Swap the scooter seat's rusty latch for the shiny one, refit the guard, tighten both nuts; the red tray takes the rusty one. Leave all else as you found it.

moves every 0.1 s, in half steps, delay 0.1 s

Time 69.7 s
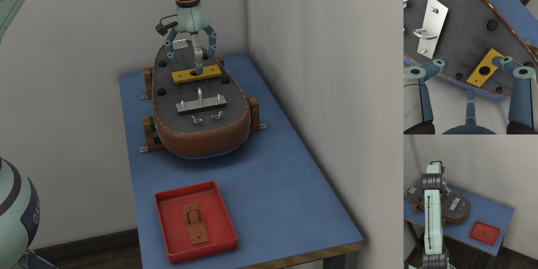C535 R481646545500600500479500598090t500447647i546527647m454526647e424546492

R494510558
R498514529
R499510512
hold
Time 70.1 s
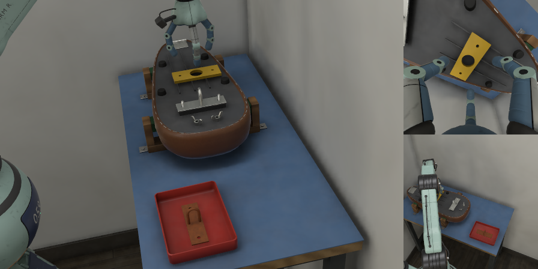C535 R480648555500600499480501598090t500447647i546527647m454526647e425551497

R500500500
hold
hold
R503516501502502499500
R503530501
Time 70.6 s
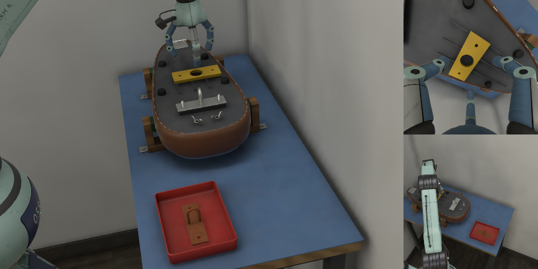C535 R480649555500600500480500598090t500447647i546527647m454526647e425552498

R503544501
R503552501
R501546502
R500532500
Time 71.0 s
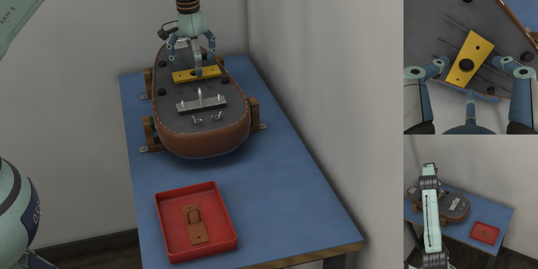C535 R481658556500600500481500598090t500447647i546527647m454526647e427555499

R500516500
R500504500
hold
Rt500506500i495497500m505497500
Rt500512500i490494500m511494500
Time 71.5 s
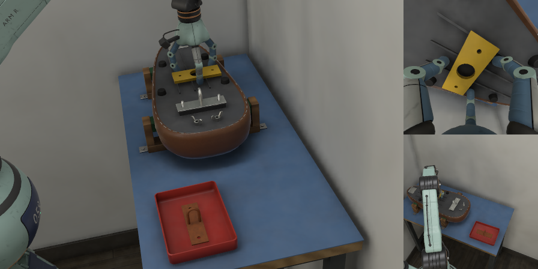C535 R481662556500600500481500598090t500447647i546527647m454526647e428557500

Rt500511500i490494500
Rt500504499i496497499m505497499
Rt500507499i491494498m509494498
Rt500513497i485491496m515491496
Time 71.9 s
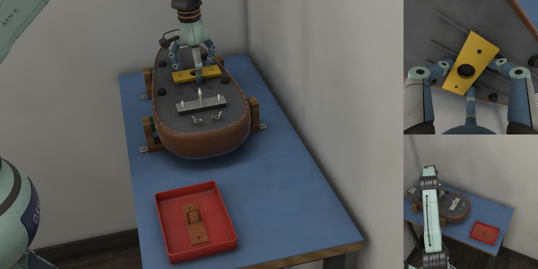C535 R481662556500600500481500598071t500456646i537522647m463522646e428557500

Rt500514497i486491496m515491496
Rt500518496i487490496m512490497
Rt500514497i493490498m505492499
Rt500511498i498492499m500493500
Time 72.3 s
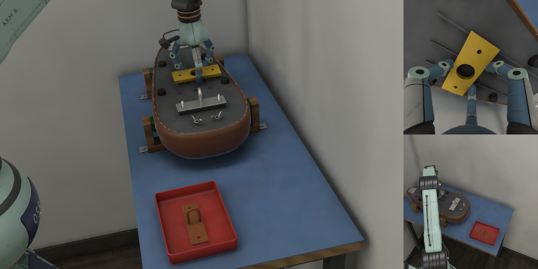C535 R481662556500600500481500598060t500457646i530521645m471520645e428557500

Rt500509499i502493500m497494500
R500496500t500506499i504495500m496496500
R500480500i504497501m496498501
R499458498t500506499
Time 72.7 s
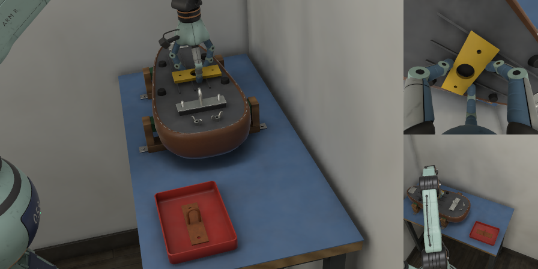C535 R481662556500600500481500598063t500456647i531520646m469520646e428557500

R500432487t500508499i501495500m498496500
R502422471i501494499m499494499
R506442438
R510472407m499495500
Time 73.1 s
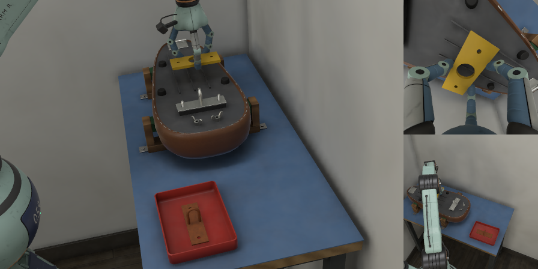C535 R481649553500600501481499598064t500456647i532520646m468520646e425549496

R511490391500502500500
R510498389t500510499i500494500m499494500
R508502395
R507502406
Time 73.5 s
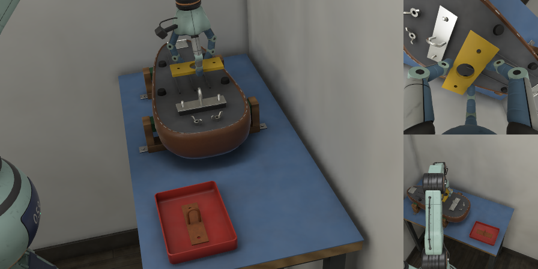C535 R483645528501600501481499598063t500456647i532520646m468519646e423537480

R506504431t500509499i501495500m499496500
R504506456t500508499i502497500m498497500
R501506479t500507499m498498500
R501502493t500506499i503498500m497498500
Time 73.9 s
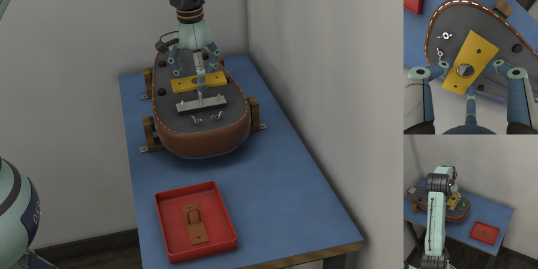C535 R484646515500600501481499598064t500456647i532520646m468520646e422535475

R500500500498500501500
Ri502498500
R500500500t500507499i501496500m499496500
Rt500508499m499495500
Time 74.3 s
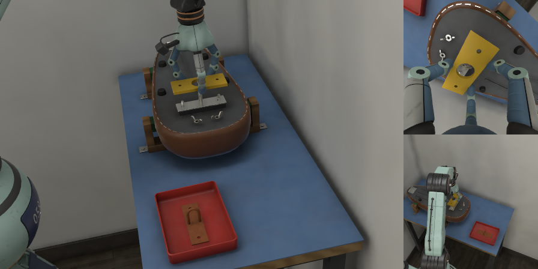C535 R484646514500600500481500598065t500456647i533520646m467520646e423535475

Ri500495499
hold
R500502500t500507499i501496500m499496500
R501514502i502497500m499497499
R501528502
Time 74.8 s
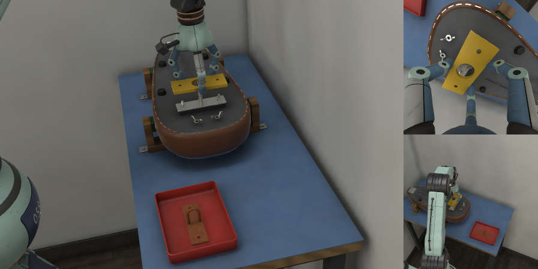C535 R484646514500600500481500598064t500456647i533520646m467520647e423535475

R501534502
R500532500i501496500m499496500
R500522500t500509498i500494500m500494500
R498516501i499494499
